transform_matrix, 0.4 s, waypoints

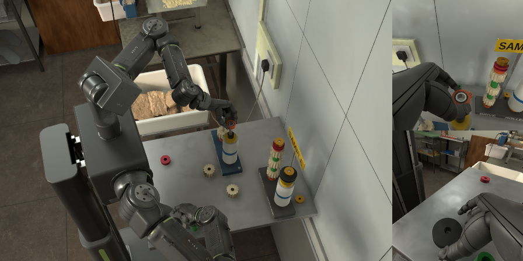R 179 -131 33, -53 0 -85, -1 100 0, 46, tips 13 -1 105, 12 80 106, 5 36 62, -8 34 55, -18 33 50. L 447 46 268, 22 -59 -78, -94 -35 0, 14, tips 15 -21 104, 12 -58 105, 5 -37 53, -8 -35 47, -18 -35 42. Base. Camera 91 -784 1476, 16 57 -81, 95 -32 -4
right matrix: -0.849 -0.006 -0.528 0.179 -0.006 1.000 -0.001 -0.131 0.528 0.002 -0.850 0.033; gripper: 0.046; thumb: 0.013 -0.001 0.105; index: 0.012 0.080 0.106; middle: 0.005 0.036 0.062; ring: -0.008 0.034 0.055; little: -0.018 0.033 0.050
left matrix: 0.271 -0.938 0.218 0.447 -0.726 -0.347 -0.593 0.046 0.632 0.003 -0.775 0.268; gripper: 0.014; thumb: 0.015 -0.021 0.104; index: 0.012 -0.058 0.105; middle: 0.005 -0.037 0.053; ring: -0.008 -0.035 0.047; little: -0.018 -0.035 0.042
base: 0.000 0.000 0.000

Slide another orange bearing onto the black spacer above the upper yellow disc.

right matrix: -0.851 -0.006 -0.525 0.179 -0.005 1.000 -0.003 -0.130 0.525 0.000 -0.851 0.033; gripper: 0.045; thumb: 0.012 0.000 0.104; index: 0.012 0.079 0.106; little: -0.018 0.033 0.049
left matrix: 0.271 -0.936 0.225 0.446 -0.725 -0.352 -0.592 0.047 0.634 -0.002 -0.774 0.266; gripper: 0.001; thumb: 0.014 -0.036 0.100; index: 0.015 -0.044 0.101; middle: 0.005 -0.038 0.052; ring: -0.009 -0.036 0.047
